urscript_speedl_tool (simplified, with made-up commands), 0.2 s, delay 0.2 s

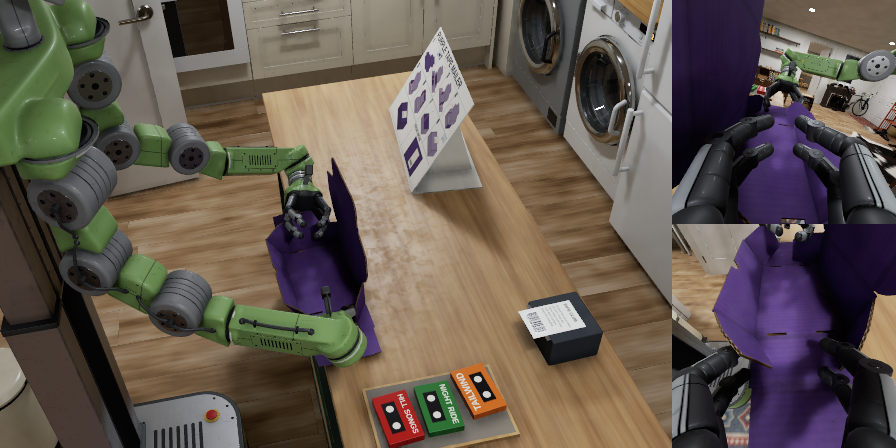R -89 1205 1060, -16 64 75, 98 -1 22, 80, tips 18 -49 146, 18 47 147, -18 48 146, -18 -49 146. L -125 1145 1302, 16 7 -98, -96 -24 -17, 22, tips 19 19 146, 18 -19 147, -18 -20 146, -18 19 147. Base. Camera 2112, -4 66 75, 100 5 0

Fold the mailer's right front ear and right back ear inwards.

right: speedl(in_tool([0.004, 0.004, 0.005, 0.00, 0.00, 0.00]), a=5)
right: rq_move(70)
right: set_thumb([0.005, -0.001, 0.003])
right: set_index([0.000, 0.000, 0.000])
right: set_middle([0.000, -0.001, 0.001])
right: set_ring([0.000, 0.006, 0.001])
left: speedl(in_tool([0.000, 0.000, 0.000, 0.00, 0.00, 0.00]), a=5)
left: rq_move(210)
left: set_thumb([0.000, 0.000, 0.000])
left: set_index([0.000, 0.000, 0.000])
left: set_middle([0.000, 0.000, 0.000])
left: set_ring([0.000, 0.000, 0.000])
set_base([0.000, 0.000, 0.00])
